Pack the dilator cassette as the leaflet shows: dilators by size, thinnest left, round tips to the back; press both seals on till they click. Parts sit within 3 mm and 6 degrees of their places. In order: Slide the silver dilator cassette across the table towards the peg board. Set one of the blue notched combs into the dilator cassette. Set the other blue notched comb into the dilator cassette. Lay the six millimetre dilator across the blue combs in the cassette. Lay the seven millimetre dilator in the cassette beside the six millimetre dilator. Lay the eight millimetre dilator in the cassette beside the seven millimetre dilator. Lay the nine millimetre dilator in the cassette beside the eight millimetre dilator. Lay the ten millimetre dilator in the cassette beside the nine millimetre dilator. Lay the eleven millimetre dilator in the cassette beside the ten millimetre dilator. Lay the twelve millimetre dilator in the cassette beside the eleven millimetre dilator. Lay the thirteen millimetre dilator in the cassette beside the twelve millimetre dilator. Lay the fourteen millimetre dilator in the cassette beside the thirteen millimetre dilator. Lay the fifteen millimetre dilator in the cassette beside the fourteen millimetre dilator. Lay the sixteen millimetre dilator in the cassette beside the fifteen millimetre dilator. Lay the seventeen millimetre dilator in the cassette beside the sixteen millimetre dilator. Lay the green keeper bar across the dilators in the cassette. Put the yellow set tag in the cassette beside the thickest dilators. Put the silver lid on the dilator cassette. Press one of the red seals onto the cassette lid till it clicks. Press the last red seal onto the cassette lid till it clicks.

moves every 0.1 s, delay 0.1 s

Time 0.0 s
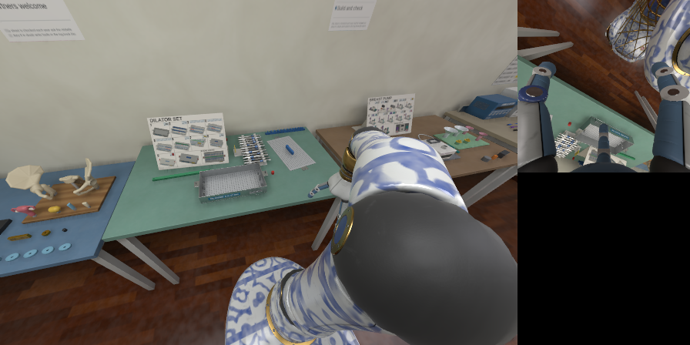C544 R563618332500600500406500466142t500418647i571541647m429541647e527533263

hold
R500497500
R500490500e500491500
R500482500e500482500
R500477500e500478500
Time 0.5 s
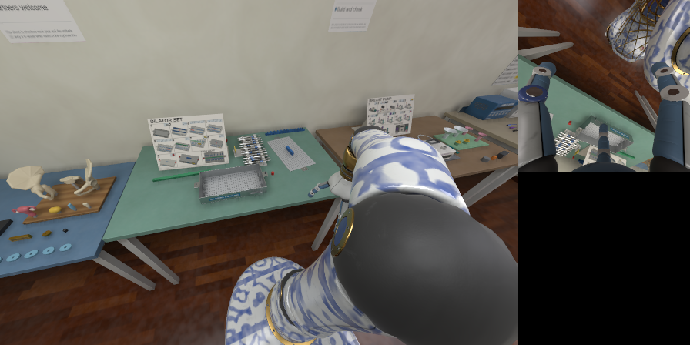C544 R563617332500600500406500466142t500418647i571541647m429541647e527534263

R500477500e500479500
R500480500e500479501
R500489500e500484502
hold
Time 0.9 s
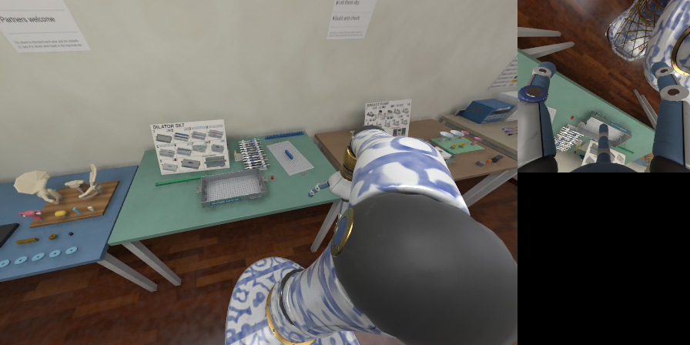C544 R563617332500600500406500466142t500418647i571541647m429541647e527534263

hold
hold
hold
hold
B502501500
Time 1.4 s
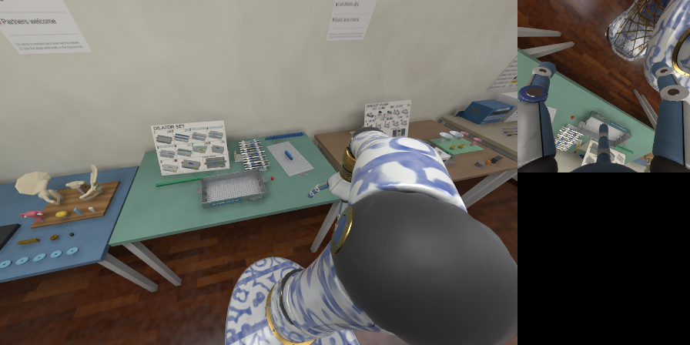C544 R563618332500600500406500466142t500418647i571541647m429541647e527533263

B507504498
B514509496
B521513495
B528517494
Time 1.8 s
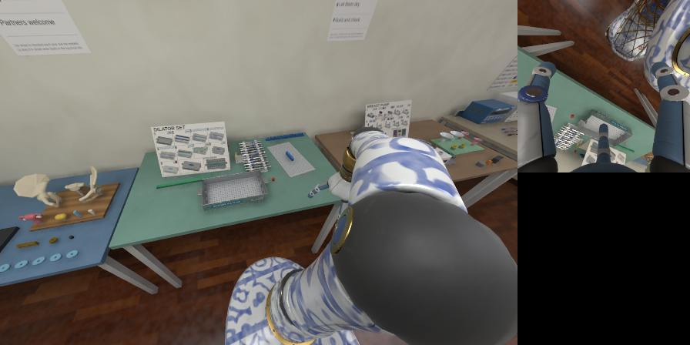C544 R562618332500600500406500466142t500418647i571541647m429541647e528533262

B534521492
B539524490
B543526490
B546528489
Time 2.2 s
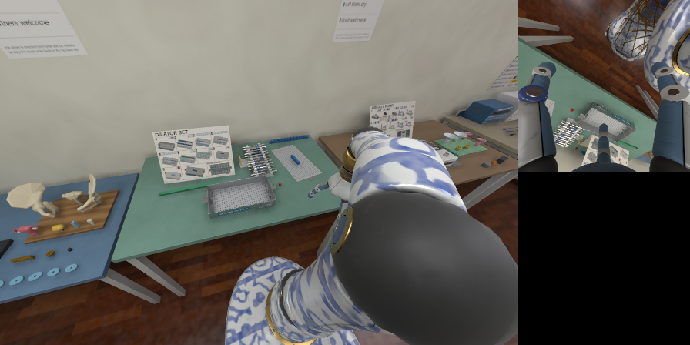C544 R563618332500600500406500466142t500418647i571541647m429541647e529533262

B548529488
B549529488
B549529489
B547528489
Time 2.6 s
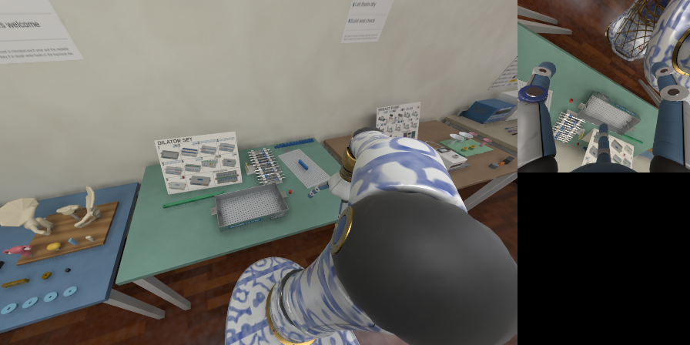C544 R563618332500600500406500466142t500418647i571541647m429541647e530533261

B545527489
B541525490
B536522492
B530519493
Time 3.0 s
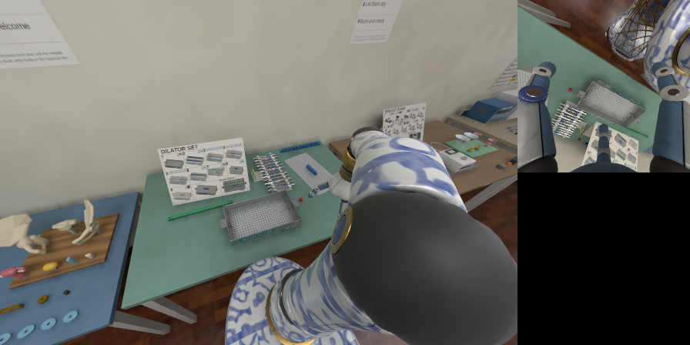C544 R563618332500600500406500466142t500418647i571541647m429541647e529533261

B524515494
B518510496
B511506498
hold
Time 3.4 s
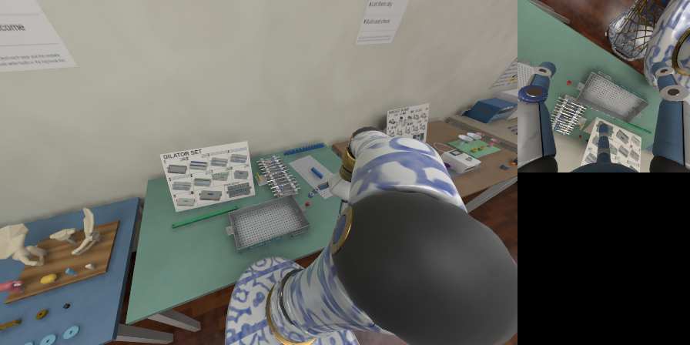C544 R563618332500600500406500466142t500418647i571541647m429541647e528533262

hold
hold
hold
hold
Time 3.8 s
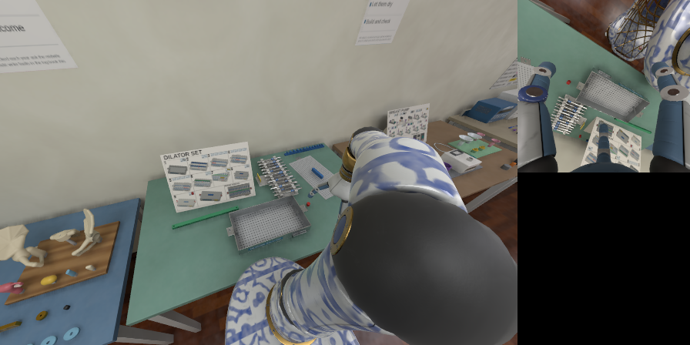C544 R563618332500600500406500466142t500418647i571541647m429541647e527533263

hold
hold
R493505506t500502500i499499500m501499500
R485511513t500507500i494497500m506497500
